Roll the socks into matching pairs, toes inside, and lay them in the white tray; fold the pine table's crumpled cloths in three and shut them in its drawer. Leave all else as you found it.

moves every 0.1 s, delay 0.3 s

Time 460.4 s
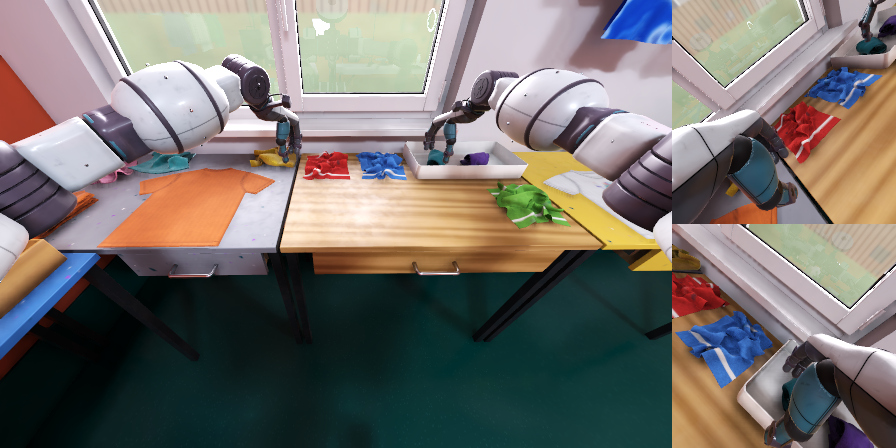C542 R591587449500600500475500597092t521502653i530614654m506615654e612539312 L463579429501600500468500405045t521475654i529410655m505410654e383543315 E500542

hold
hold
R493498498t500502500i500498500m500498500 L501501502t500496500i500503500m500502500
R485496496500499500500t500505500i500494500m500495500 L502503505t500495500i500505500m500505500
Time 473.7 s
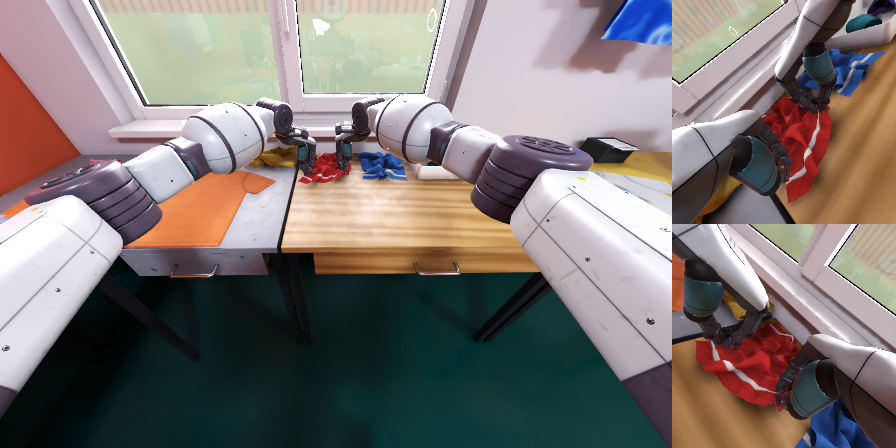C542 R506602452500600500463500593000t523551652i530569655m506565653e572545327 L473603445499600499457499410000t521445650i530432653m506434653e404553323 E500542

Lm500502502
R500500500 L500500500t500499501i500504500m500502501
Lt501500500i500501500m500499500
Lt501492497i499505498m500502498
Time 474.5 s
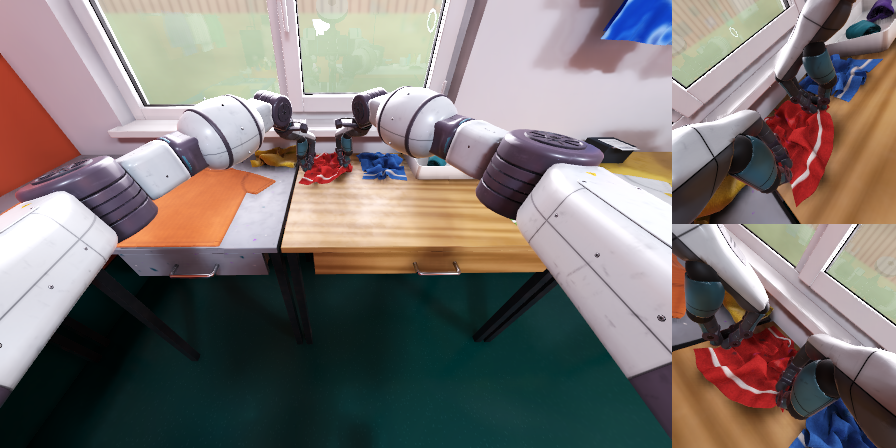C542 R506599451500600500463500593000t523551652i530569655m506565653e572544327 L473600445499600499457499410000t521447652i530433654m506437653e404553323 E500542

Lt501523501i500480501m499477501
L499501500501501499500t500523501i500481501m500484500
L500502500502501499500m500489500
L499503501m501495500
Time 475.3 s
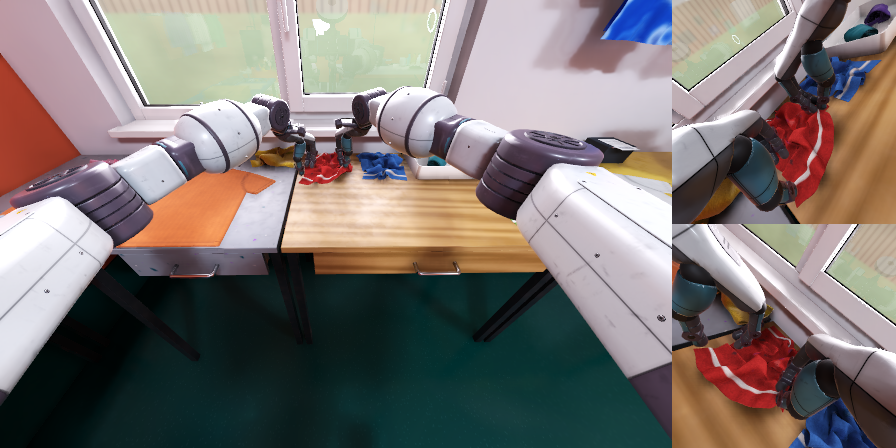C542 R506599451500600500463500593000t523551652i530569655m506565653e572544327 L472601445501600503455503411042t521473653i530411655m506411654e402555322 E500542

L500504500
L500504500
L500506500
L500507500
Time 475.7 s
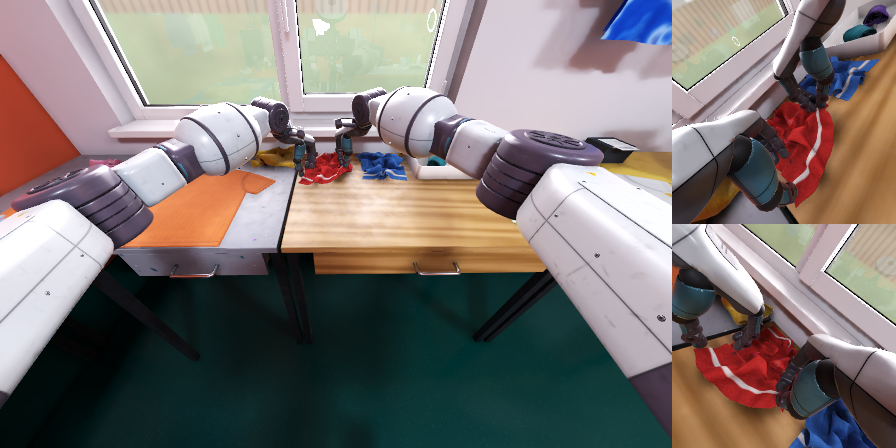C542 R506599451500600500463500593000t523551652i530569655m506565653e572544327 L472602445502600504454504411042t521474653i530411655m506411654e401556322 E500542

L500509500
L500510500
L500511500
L500509500
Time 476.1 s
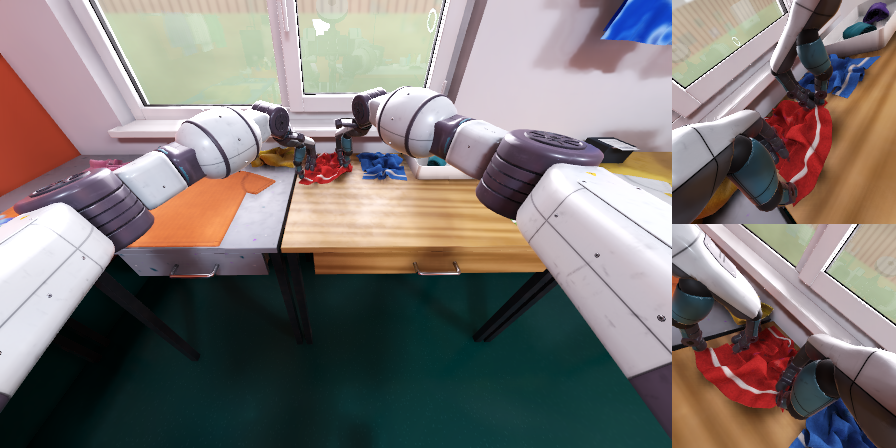C542 R506599451500600500463500593000t523551652i530569655m506565653e572544327 L472605445502600504454504411042t521474653i530411655m506411654e401557322 E500542

L500505500
hold
hold
hold
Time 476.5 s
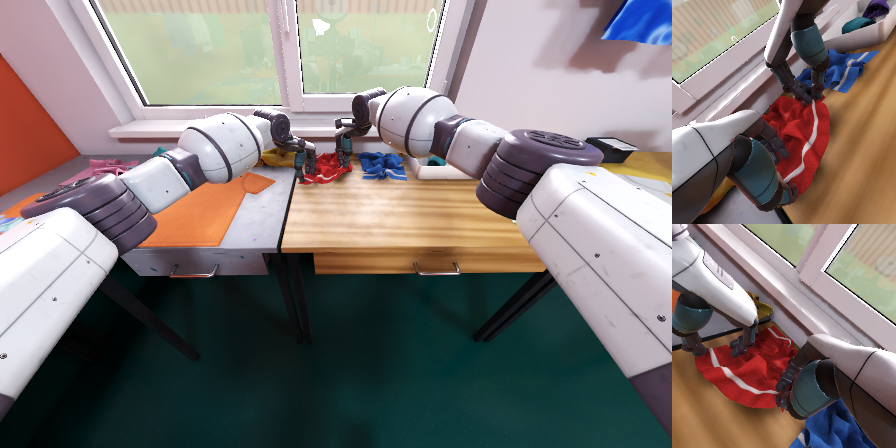C542 R506599451500600500463500593000t523551652i530569655m506565653e572544327 L472609445502600504454504411042t521474653i530411655m506411654e402559321 E500542

L500502500
L500503500
L500504500
hold
hold
L500505500
Lt500500501
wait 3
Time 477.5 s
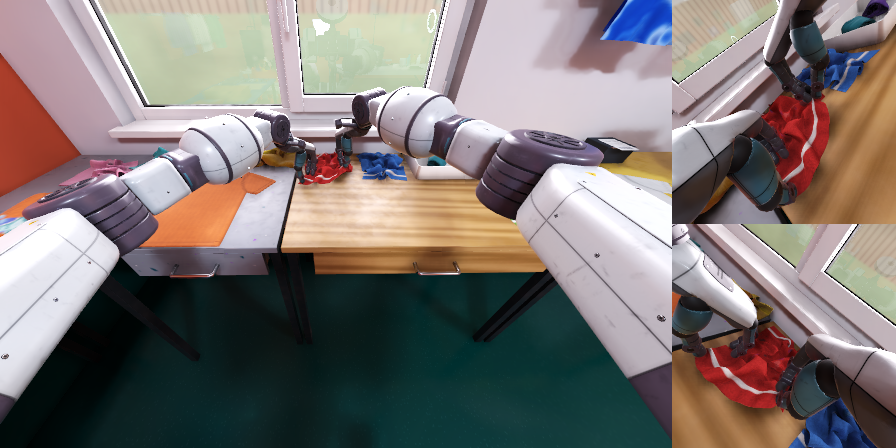C542 R506599451500600500463500593000t523551652i530569655m506565653e572544327 L472609445501600503454504411042t521473653i530411655m506411654e402559322 E500542

Lt501501500
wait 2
Lt501497500i500503500m500503500
Lt501495500i500506500m500505500
Lm500505500
L500504501t500495500i500506500m500505500
Lt500495500i500506500m500505500
L500505501t500495500i500506500m500505500
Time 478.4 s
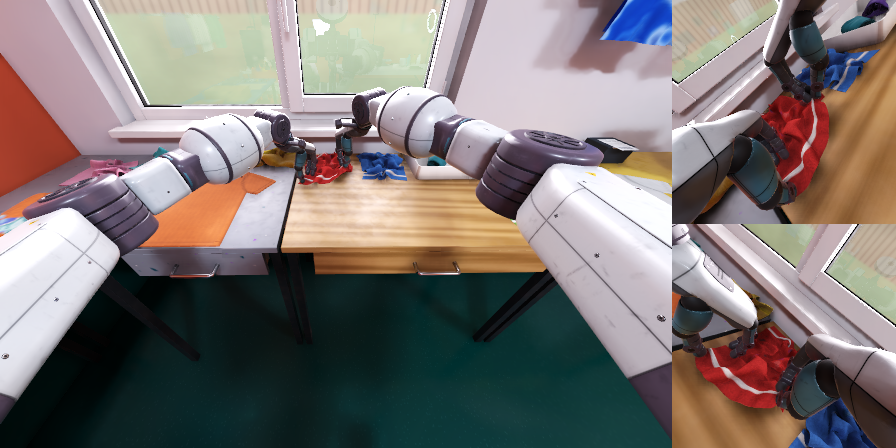C542 R506599451500600500463500593000t523551652i530569655m506565653e572544327 L472609445501600503454504411038t521472653i530414655m506414654e402559322 E500542

Lt501495500i500506500m500505500
Lt501495500i500506500m500505500
Lt501494500i500506500m500505500
Lt500494500i500506500m500505500
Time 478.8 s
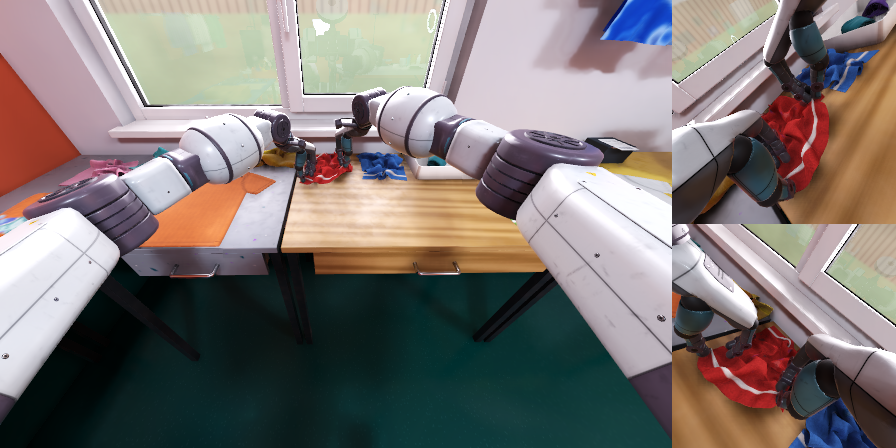C542 R506599451500600500463500593000t523551652i530569655m506565653e572544327 L472609445501600503454504411025t521467653i530422655m506421655e402559322 E500542

Lt500494500i500506500m500505500
Lt500494500i500507500m500505500
Lt500494500i500507500m500505500
Lt500493500i500507499m500505500
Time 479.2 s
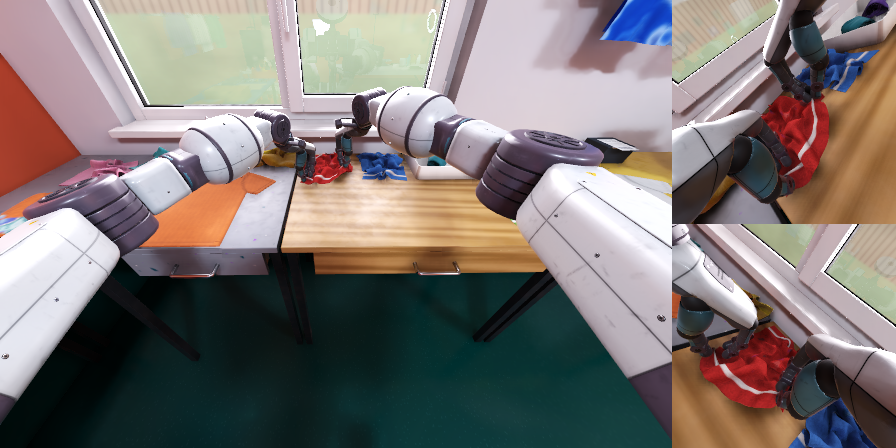C542 R506599451500600500463500593000t523551652i530569655m506565653e572544327 L472609445501600503454504411013t521462654i529429655m506427655e402559322 E500542

Lt500493500i500506499m500506500
Lt501497500m500506500
Lt501498499m500506499
L499505500t501488496i500507497m500503498
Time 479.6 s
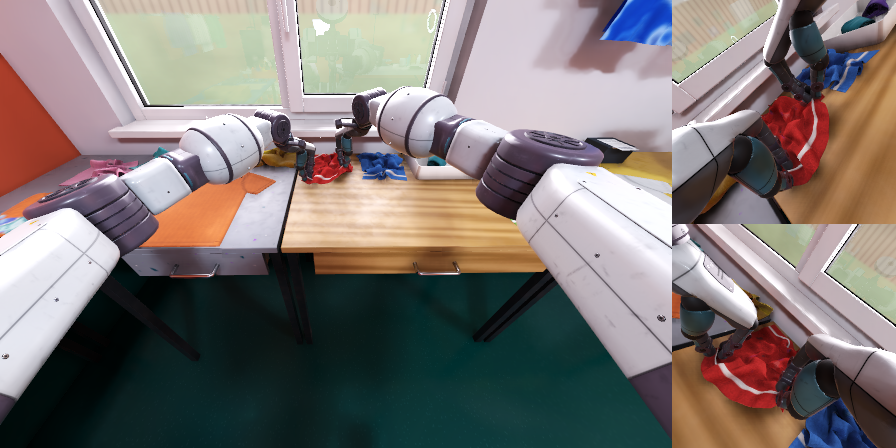C542 R506599451500600500463500593000t523551652i530569655m506565653e572544327 L472609445502600504454504411002t521457654i530436655m506432655e402559322 E500542

Lt502478493i499513495m500505496
Lt503470490i499517493m501507496
Li499517493
Lt503470489
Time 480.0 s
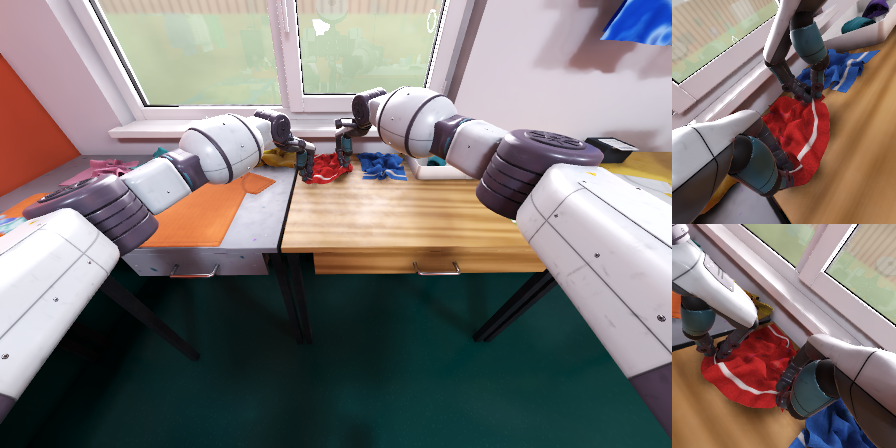C542 R506599451500600500463500593000t523551652i530569655m506565653e572544327 L472609445502600504454504411000t521457654i530438655m506437655e402559321 E500542

hold
hold
L500504501
Lt506476491i495513494
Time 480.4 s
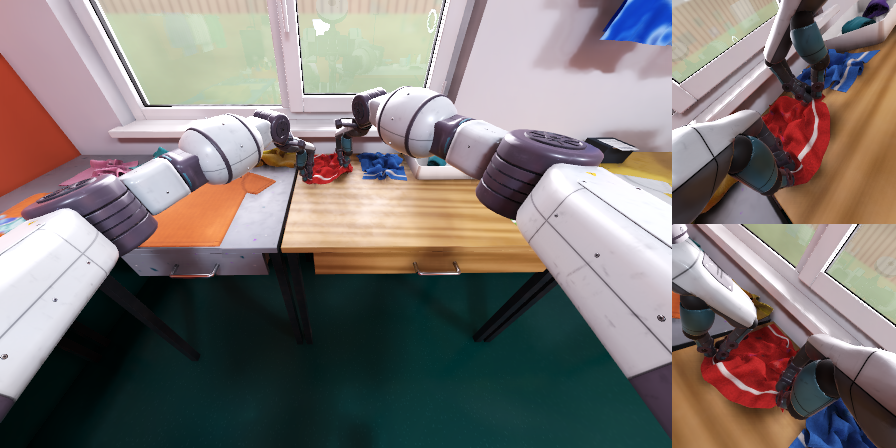C542 R506599451500600500463500593000t523551652i530569655m506565653e572544327 L472609445502600504454504411000t520453654i534440654m507442652e402559321 E500542

hold
L500504500
L500504500i499516493
L499505500
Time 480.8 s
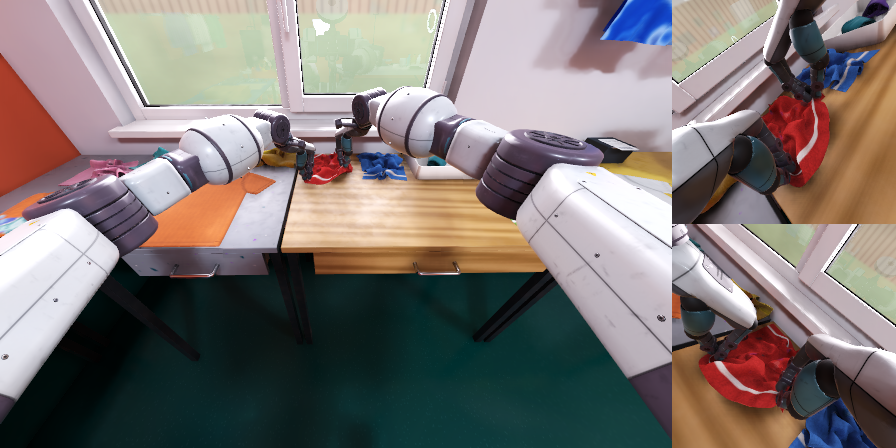C542 R506599451500600500463500593000t523551652i530569655m506565653e572544327 L472609445502600504454504411000t518451653i532441654m507440653e402559321 E500542

hold
hold
hold
hold
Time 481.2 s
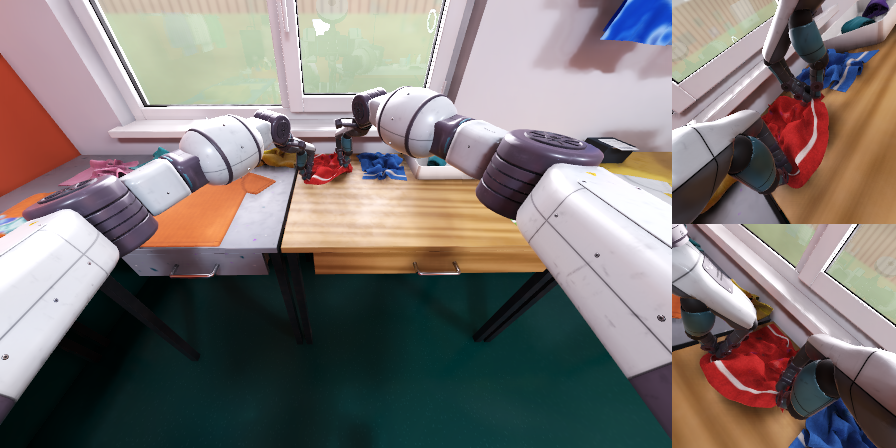C542 R506599451500600500463500593000t523551652i530569655m506565653e572544327 L472609445502600504454504411000t515450652i526439654m506439653e402560321 E500542

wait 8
R500500500 L500500500
R501498499 L500494500500501500500
R502495497 L500485500
R503491494 L500476499
R504487491 L500470497
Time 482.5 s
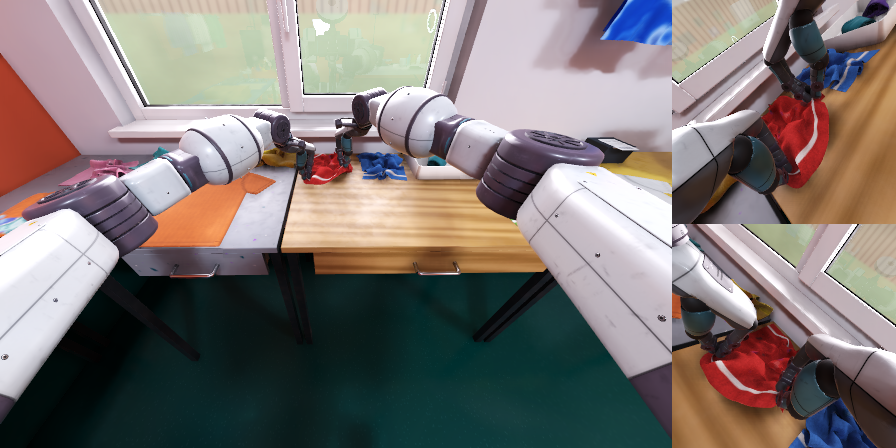C542 R506599451500600500463500593000t523551652i530569655m506565653e573544327 L472608445502600504454504411000t515450652i526439654m506438653e402559321 E500542

R504484489 L500469495500499499500
R504480486501500501500 L501470492e490485498
R505477483502500501500 L501471489501498499500
R506474481503500501500 L500470486502497499500
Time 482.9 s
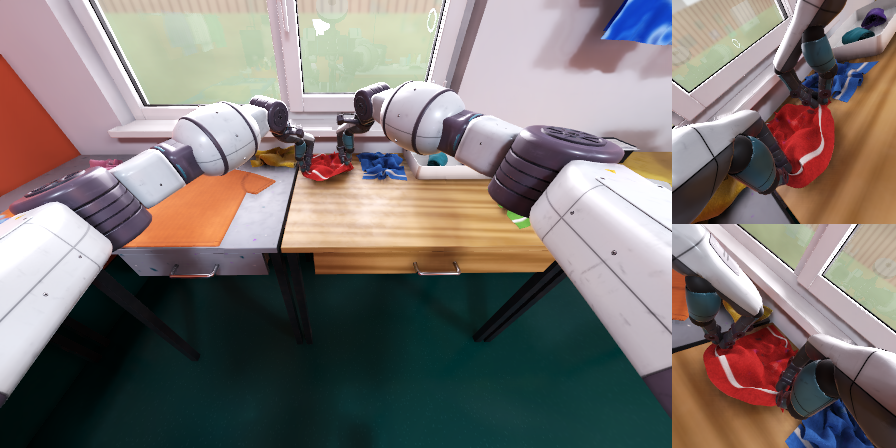C542 R508594448500600500463500593000t523551652i530569655m506565653e578541326 L472597444502600504454505411000t515450652i526439654m506438653e400555321 E500542

R506472480503500502500e531486489 L501471484502497499500
R506473480503500502500 L500471484502498499500
R506474481503500502500 L502472485502498499500
R506475481503500502500 L501474485502498499500
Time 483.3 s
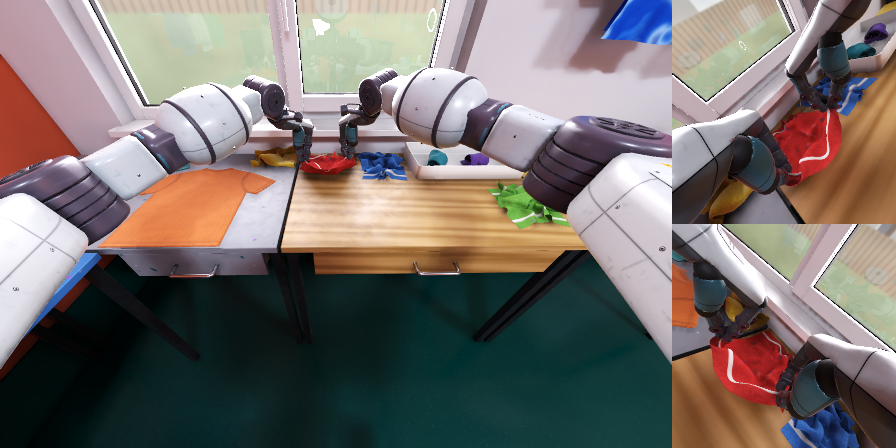C542 R510583440499600505463495593000t523551652i530569655m506565653e591537322 L473585438503600507458508410000t515450652i526439654m506438653e393550319 E500542

R507475482503500501500 L502474485502499499500
R507475482503500501500e521488489 L501473484502499499500e486489493
R506474482503500502500 L502473483503499499500e486488493
R507473481503500502500 L502474483503499498500
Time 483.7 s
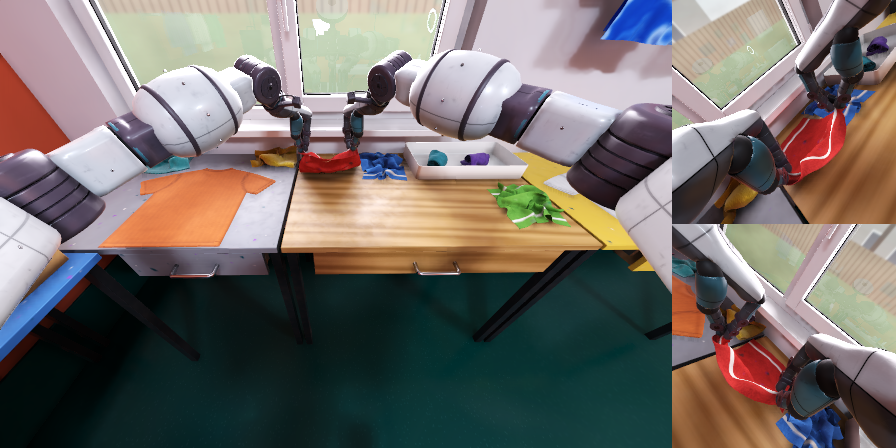C542 R513573432496599510464489593000t523551652i530569655m506565653e602533317 L473574432505599511460511409000t515450652i526439654m506438653e387547316 E500542

R508475481503499502500 L503476483503499498500
R507476483503499501500 L502477484503499498500
R506480485503500501500 L502480485503500499500
R504483489502500501500 L502485488502500499500
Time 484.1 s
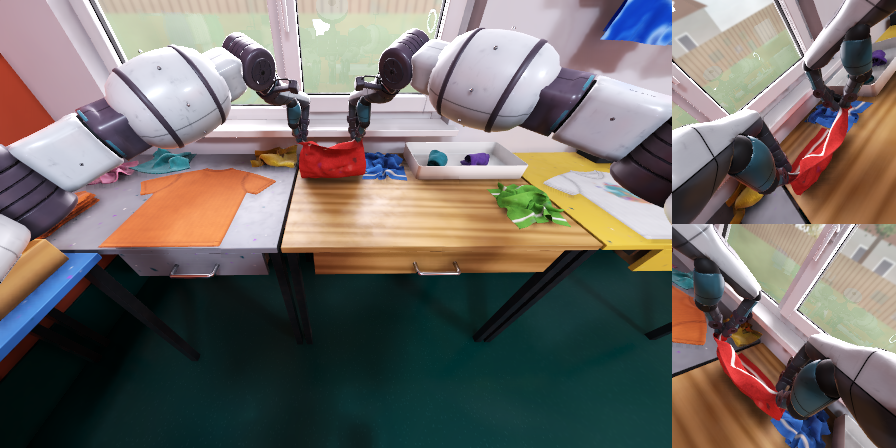C542 R515562425494599516464483592000t523551652i530569655m506565653e611529312 L474563425507599515462517409000t515450652i526439654m506438653e381543314 E500542

R503489492501500501500e508493494 L501490492501500499500
R502495496 L500495496
hold
R500500500
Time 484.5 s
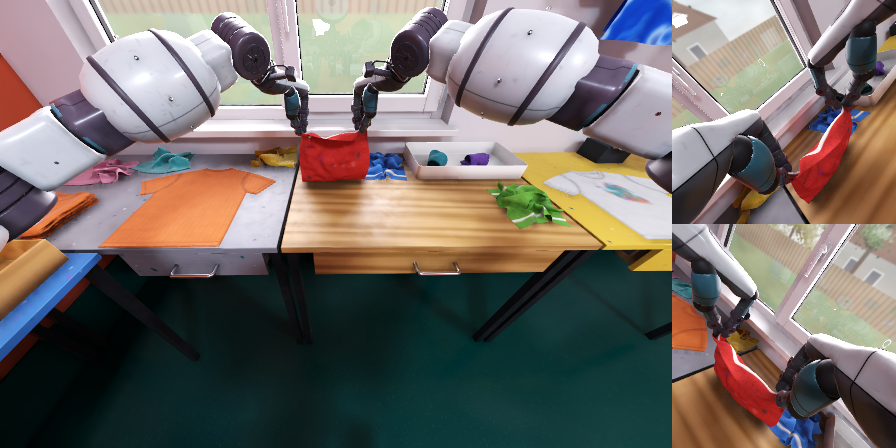C542 R517555420493598519464479591000t523551652i530569655m506565653e616526309 L475556420508598519462521410000t515450652i526439654m506438653e378542312 E500542

hold
hold
hold
hold
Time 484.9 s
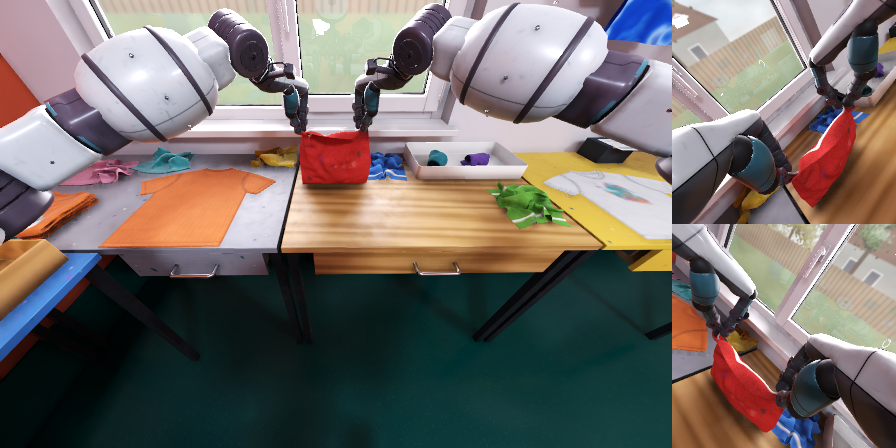C542 R517554419492598519464480591000t523551652i530569655m506565653e616526308 L475556420508598519462520410000t515450652i526439654m506438653e378541311 E500542

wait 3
R500502497 L500502496
R500505493 L499505492
R500509487 L498508488
R500511484499500500500 L497510485499500500500e489503492
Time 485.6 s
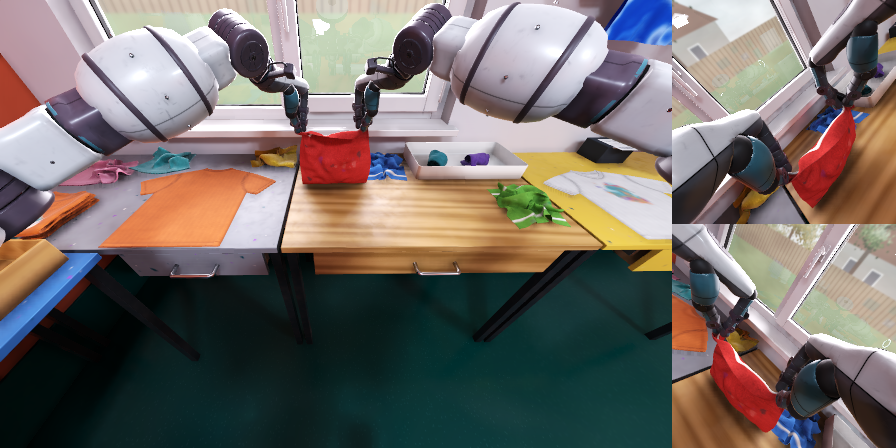C542 R517554419492598519464480591000t523551652i530569655m506565653e616526308 L475556420508598519462520410000t515450652i526439654m506438653e378541311 E500542

R500513481 L497512481e487501491
R500514480499500499500 L498514480499500501500e488504491
R500516479498500499500 L498516479e489507491
R500516480 L498516480498500500500e488506490
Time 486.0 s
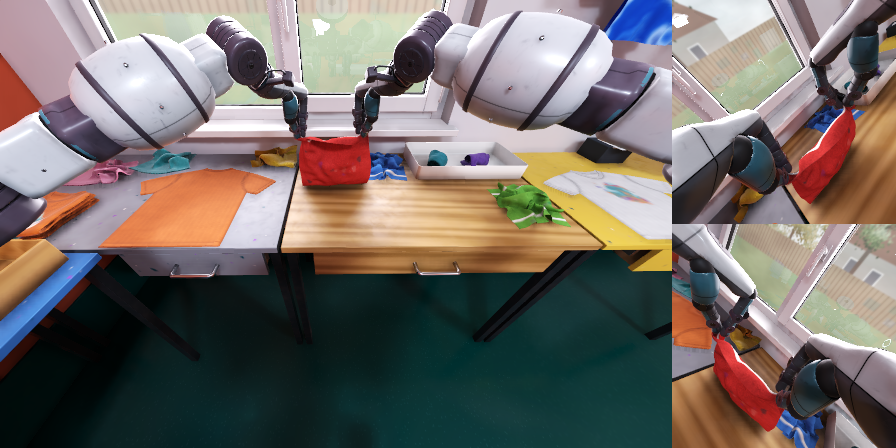C542 R517558414492598519464480591000t523551652i530569655m506565653e620528306 L474559414508598518462520410000t515450652i526439654m506438653e373543308 E500542

R500518480 L498517480
R500517480 L498516480
R500516481498500499500 L499516480499500501500
R499517480e506503495 L499517481498500501500
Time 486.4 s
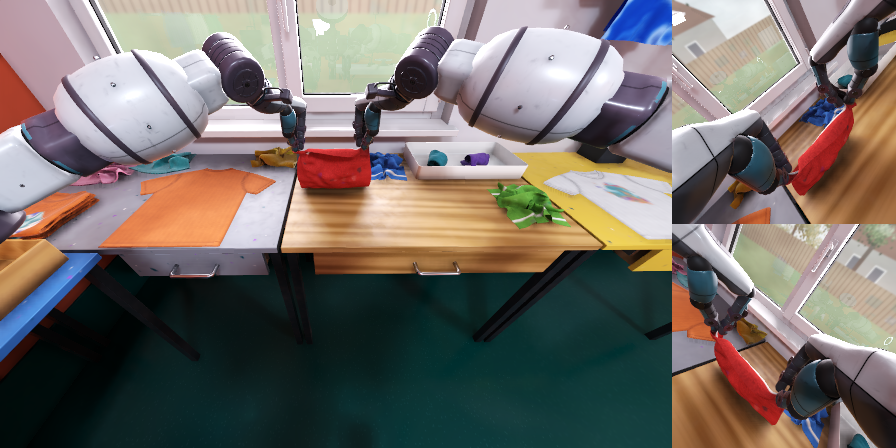C542 R517565405493598517464482591000t523551652i530569655m506565653e624530303 L473566405507598517462518409000t515450652i526439654m506438653e368546304 E500542

R499518481e507503494 L500517481
R500518481499500500500 L499518481
R501518481 L499518481498500500500
R500518482498500500500 L500519482
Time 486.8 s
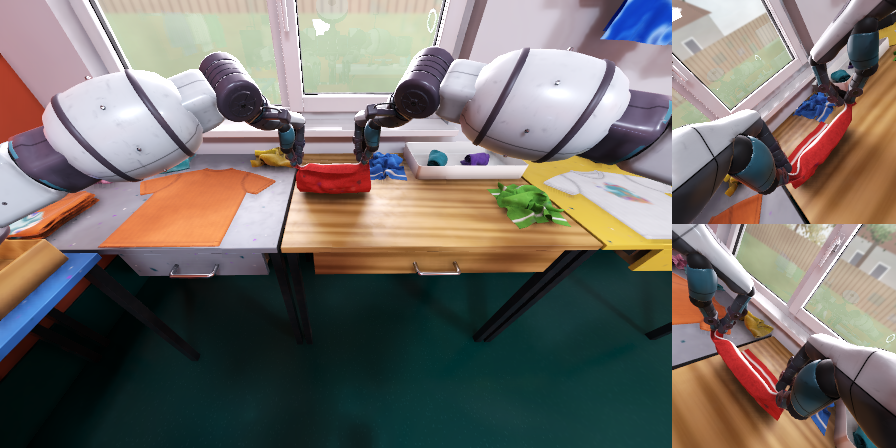C542 R517572396494599516464483592000t523551652i530569655m506565653e628533300 L472573397506599516462517409000t515450652i526439654m506438653e364549300 E500542

R500519482 L500519482
R500520483 L499520482499500501500
R500518484499499499500 L500517484
R500516486e503503497 L501516486
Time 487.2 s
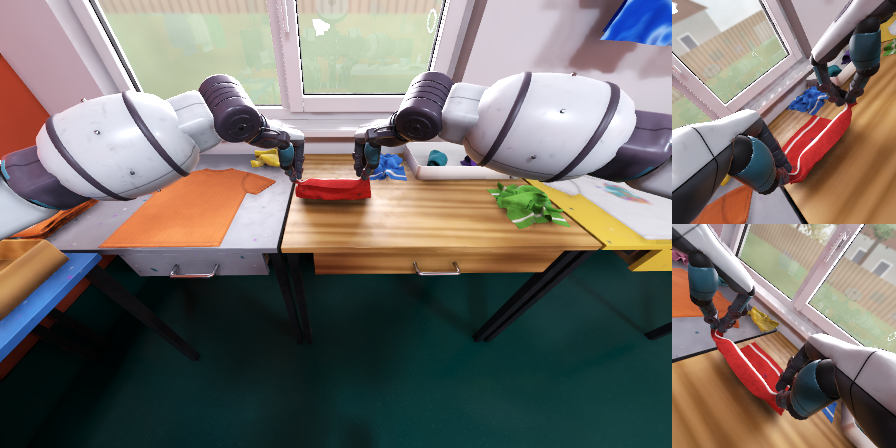C542 R517580389494599514464485592000t523551652i530569655m506565653e631537297 L472581389506599514462516409000t515450652i526439654m506438653e360553296 E500542

R500512489 L500513489499500500500e495502495
R500508492 L499510492
R500505495499500500500 L500504496499500500500
hold
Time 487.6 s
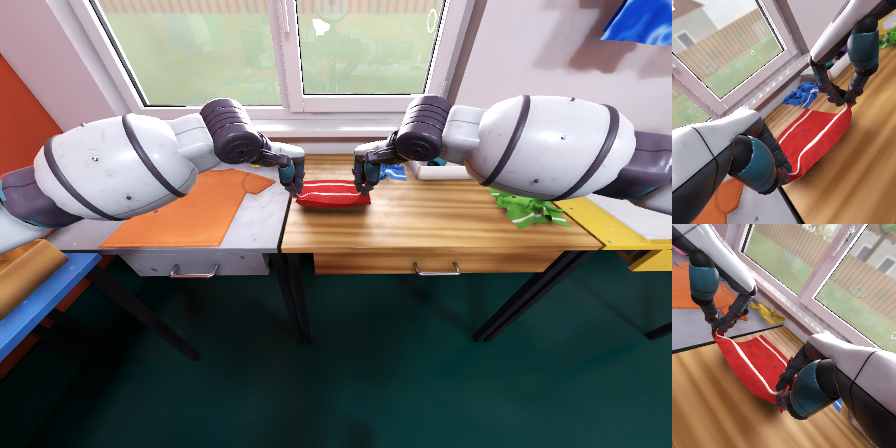C542 R517586383495599513463486592000t523551652i530569655m506565653e632539296 L472587383506599514462515409000t515450652i526439654m506438653e359555294 E500542

hold
hold
hold
hold
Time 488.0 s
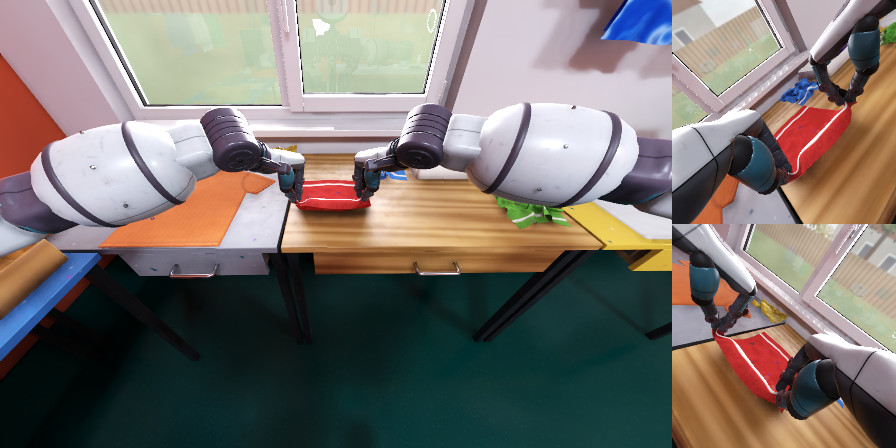C542 R517589380495599512463486592000t523551652i530569655m506565653e633539295 L472589381506599512462514409000t515450652i526439654m506438653e358555293 E500542

R500502500500501500500 L500502500
R500505501499501499500 L500506500499499501500
R500509501497501499500 L499510501497498501500
R500512502496502498500 L500512502496498502500
R500514503495502498500 L500513503494498502500
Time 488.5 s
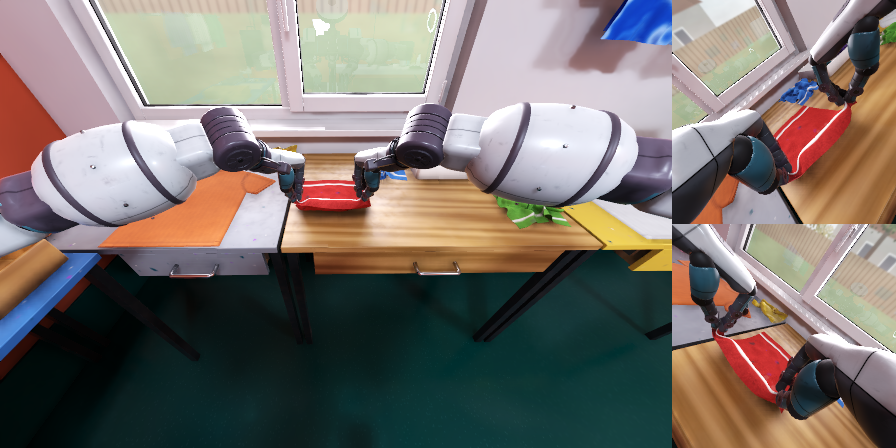C542 R517589380495599512464487592000t523551652i530569655m506565653e633539295 L472590381506599512462513408000t515450652i526439654m506438653e358555293 E500542

R499514503493501498500 L500513503493499502500
R500513504492501497500 L500513504493499503500
R499513505492501496500e489496510 L501513505492499503500
R499512508491500496500e486495512 L501512507490499504500
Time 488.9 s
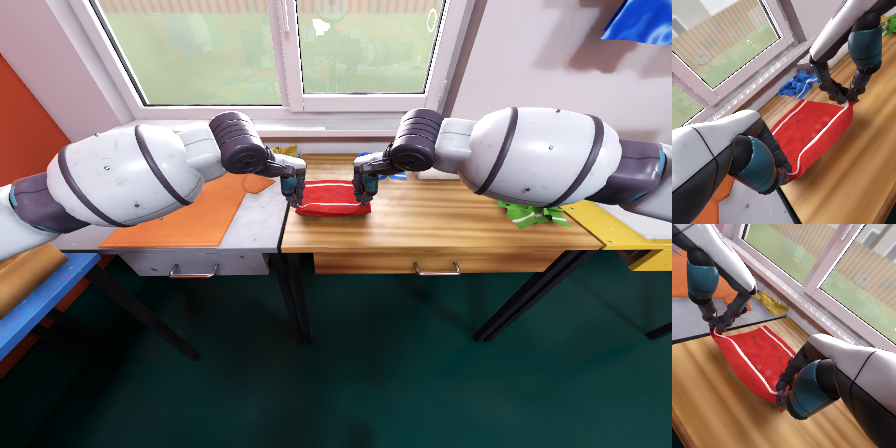C542 R517594381498600506466494594000t523551652i530569655m506565653e630540298 L471595381503600505464506407000t515450652i526439654m506438653e361556296 E500542

R499512510489500496500e483496514 L501511510489500504500
R499511513488500496500 L500511513488500504500
R499511514488500496500 L500512514488500504500
R499509514488500496500 L501510514489500504500e522494518
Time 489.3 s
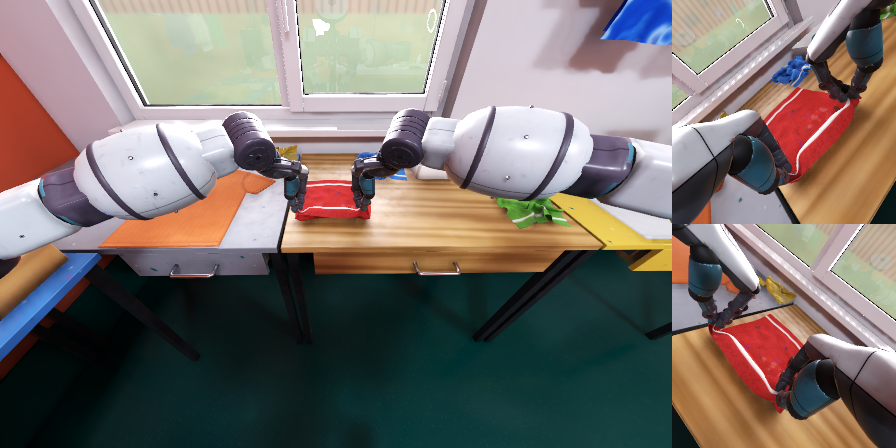C542 R517599383503600493466508594000t522551652i530569655m506565653e624539303 L471600383498600493465492407000t515450652i526439654m506438653e367556302 E500542

R499509513489500496500 L501509513490500504500
R499507512491500496500 L501506513491500504500
R500507511493500497500 L500507511492500504500
R500505510495500498500 L500504510494500503500
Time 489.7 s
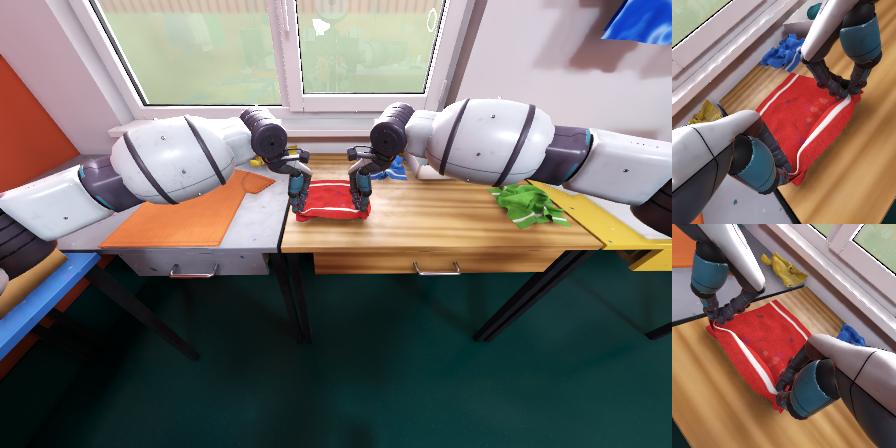C542 R517604388508597475467526591000t522551652i530569655m506565653e614539310 L471605388492597476466475409000t515450652i526439654m506438653e376554308 E500542

R500503507496500498500 L500503507496500502500
R499501504
hold
hold
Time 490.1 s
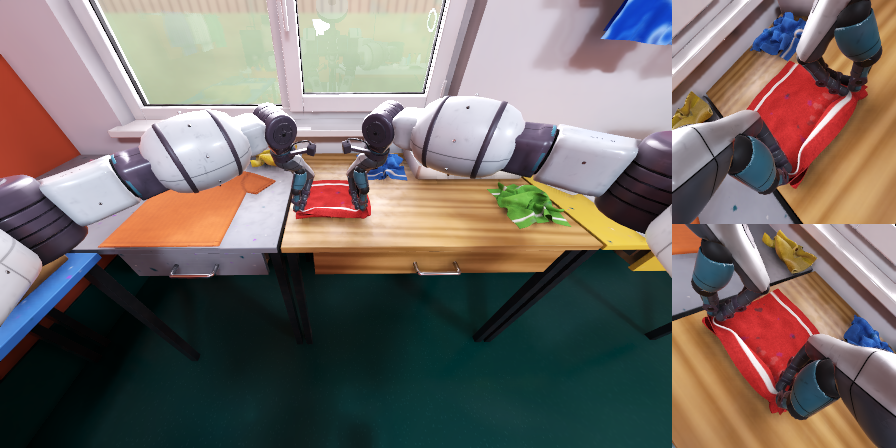C542 R517606392512593465468536588000t522551652i530569655m506565653e608540314 L471607392488593465467463413000t515450652i526439654m506438653e383554313 E500542

hold
R499501503502500501500 L500501504502500499500t509478492m500505498
R498501507503500501500t500506497i499494497m500502500 L500502508503500499500t508486495i503509496m500499499
R498501508504500501500t499494500i500505499m500510501 L500502510504500499500t507503499i503493500m500490501
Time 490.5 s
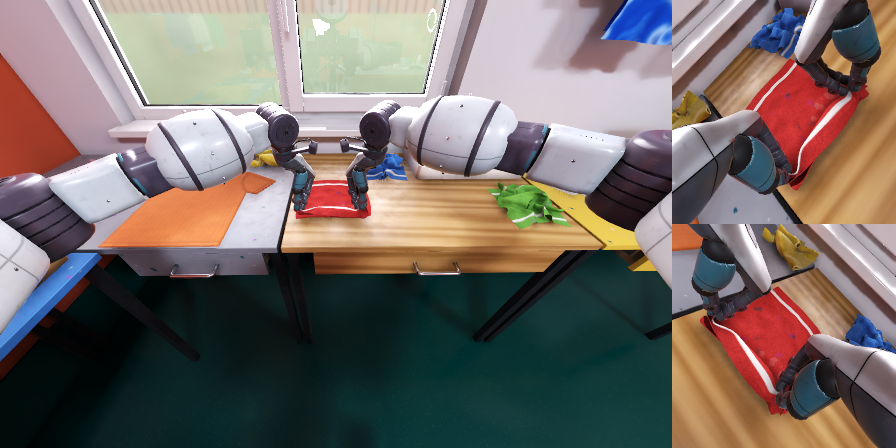C542 R517606393513593465469537587000t522551652i530569655m506565653e607540314 L471607393487593465468463413000t515450652i526439654m506438653e383554313 E500542

R498501508505500502500t499485501i500512500m500515501 L501501509505500498500t506515501i502482501m500483502
R499501506505500502500t499483502i500513501m500513501 L501500507505500498500t506517502i501480501m500488501
R500500506506500502500t500489502i500509501 L501500506505500498500t503514502i500484500m500490501
R499499506506500502500m500503501e505498497 L500500506506500498500t501505500i500494499m500495500
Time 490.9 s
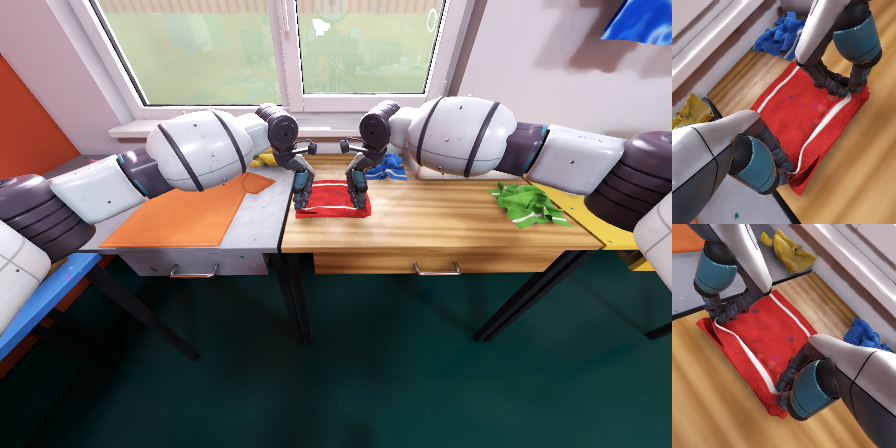C542 R516607395511594469468533589001t522549651i530570653m506571653e608541314 L472607396489594469467467412000t517451651i529435654m506432653e383555313 E500542

R499500505505500502500 L500500505506500498500t500501500i500499500
R499499505505500502500 L500499505506500498500i500501500
R500500504506500502500i500499500 L501500505506500498500
R500500505506500503500 L501500504506500498500i500501500
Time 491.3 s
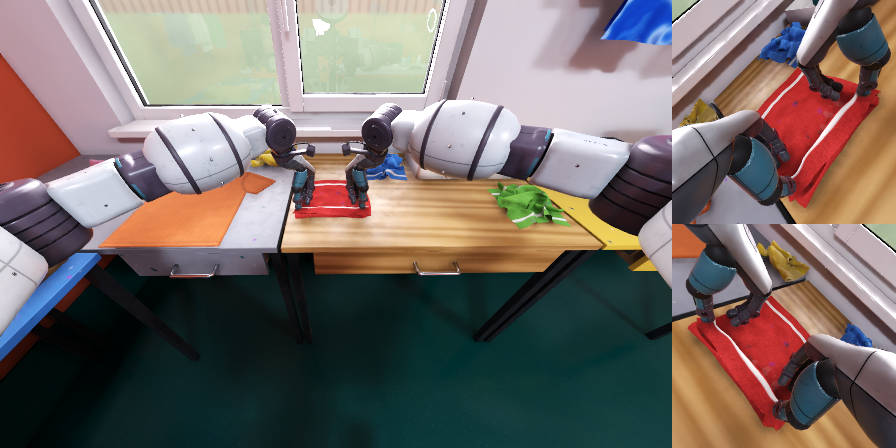C542 R516607398509597477467525591027t521534654i530582655m506581654e609541313 L472608399491597477466475409027t522466653i530417654m506419655e381556311 E500542

R500500503506500503500 L501500503506500498500
hold
hold
hold
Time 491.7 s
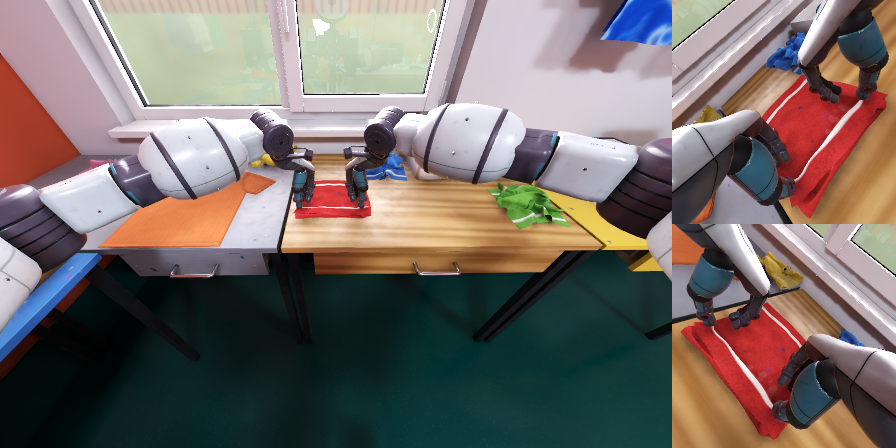C542 R515607401505599484467517593026t521534654i530581655m506581655e612542311 L473608401494599485466484408027t522466653i530418655m506419655e378558310 E500542

L500500500
R500499500501500500500 L500499500501500499500
R500496499504500501500 L500494499504500498500
R500493497507500502500 L501490497507500498500e489497493
R500492495509500503500 L501489496509500497500
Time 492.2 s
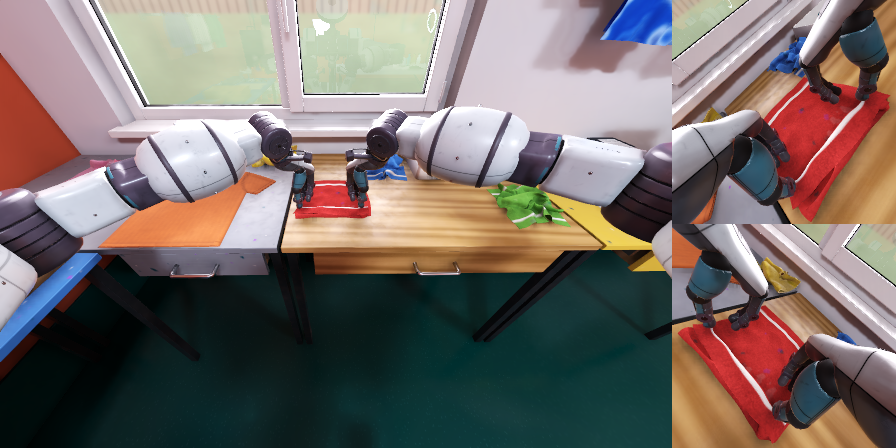C542 R516607401504599487467514593026t521534654i530581655m506581655e613542311 L473608402495599487465486407027t522466653i530419655m506419655e378558309 E500542

R500493493509500504500 L501492495509500497500
R500496491509500504500 L501496492509500497500
R500498490510500504500e518503487 L500498490509500496500
R500500488510500503500 L500499488510501496500
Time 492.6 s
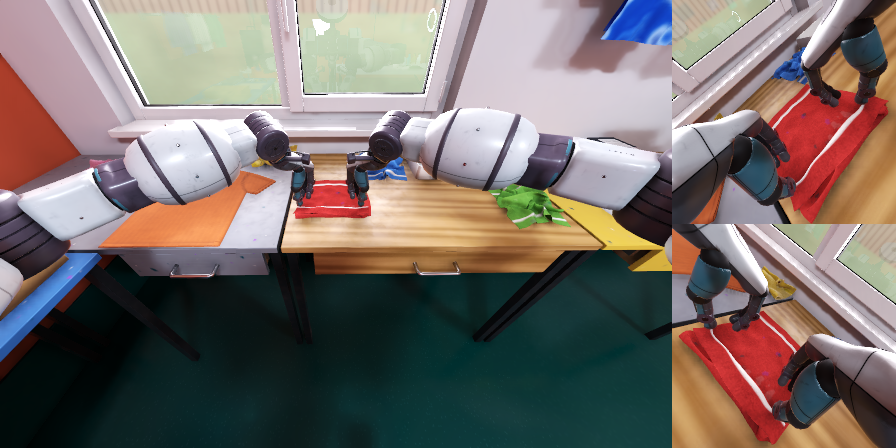C542 R515604400501600497466503594026t521534654i530581655m506581655e618543307 L473604401499600497465497406027t522466653i530419655m506419655e373558306 E500542

R500499488509500503500 L499500488509500497500
R499500491507500503500 L500500491508500497500
R501502494506500503500 L500503494506500498500
R500506496505500502500 L501505496505500498500
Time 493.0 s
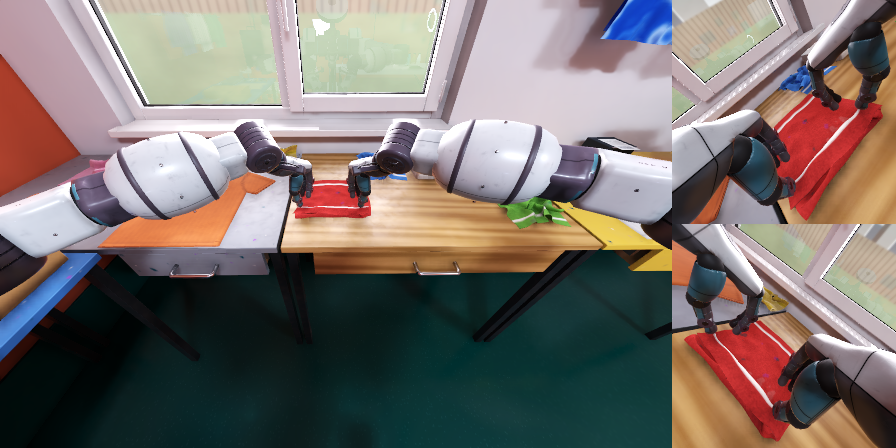C542 R515603396496599511466488593026t521534654i530581655m506581655e625545302 L473603397504599511465512407027t522466653i530419655m506419655e366561300 E500542

R500508497505500502500 L500507498504500498500
R500507499 L500508498503500499500
R500506499502500501500 L500506499503500499500
R500504501 L500504501e499500499
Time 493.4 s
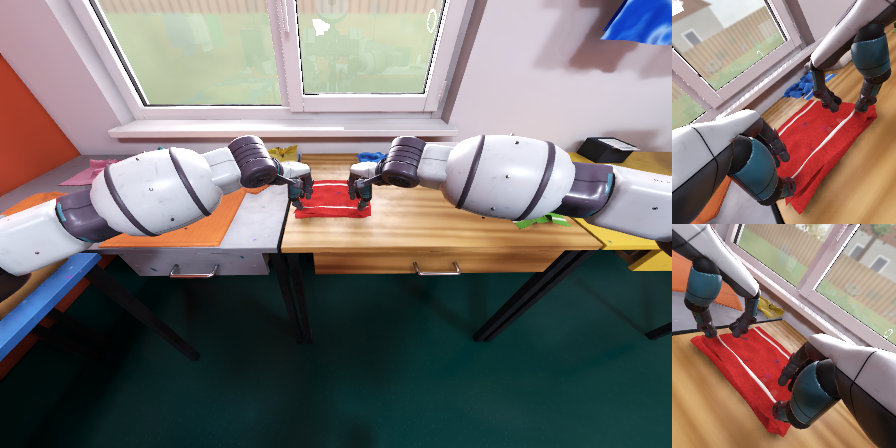C542 R515604394493598519467480592026t521534654i530581655m506581655e627548299 L474604395507598519466520408027t522466653i530419655m506419655e364564297 E500542

R500502502 L500502503
R500500505 L500500505
R501500508 L500501507
R501500511 L499500510
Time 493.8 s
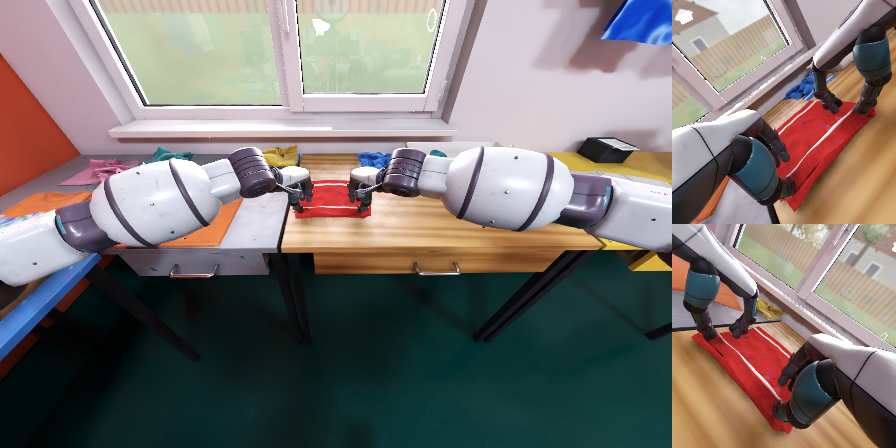C542 R515606394492597523467476591026t521534654i530581655m506581655e628551298 L474606395509597523466525409027t522466653i530419655m506419655e362565295 E500542

R501500512e496496504 L499500512
R501500513 L498500514
R502500514 L497500514
R501501509 L499500509
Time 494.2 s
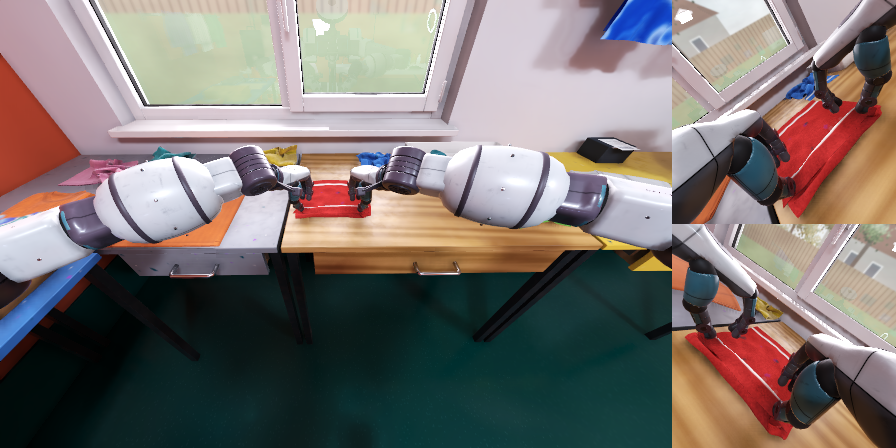C542 R515606397492597522467476591026t521534654i530581655m506581655e627551300 L474606399509597523466524409027t522466653i530419655m506419655e364565297 E500542

hold
hold
hold
hold
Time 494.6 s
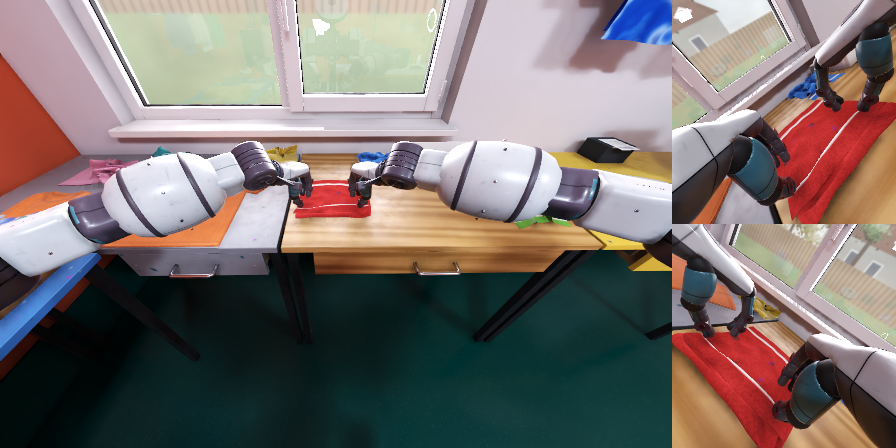C542 R516606402492597522467476591026t521534654i530581655m506581655e626550301 L473606403509597522466524409027t522466653i530419655m506419655e366565298 E500542

L500497497
L500495495
L500495492
L500498490
